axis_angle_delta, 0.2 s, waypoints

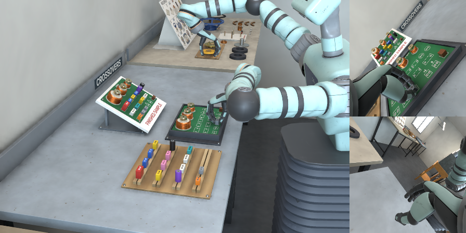R 471 -470 994, 0 0 -100, -100 0 0, 39, tips 12 13 105, 18 65 105, 3 65 105. L 450 -5 889, 0 2 -100, -97 25 0, 8, tips 12 -28 104, 20 -49 105, 5 -48 106. Base. Camera 540 1414 1538, 4 -91 -41, -100 -5 1

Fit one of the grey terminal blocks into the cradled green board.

right position: 0.0 0.0 0.0; thumb: 0.0 0.0 0.0; index: 0.0 0.0 0.0; middle: 0.0 0.1 0.0
left position: 0.0 0.0 0.0; gripper: 0.6; thumb: 0.0 0.1 0.0; index: 0.0 -0.1 0.0; middle: 0.0 -0.1 0.0
base: 0.0 0.0 0.0
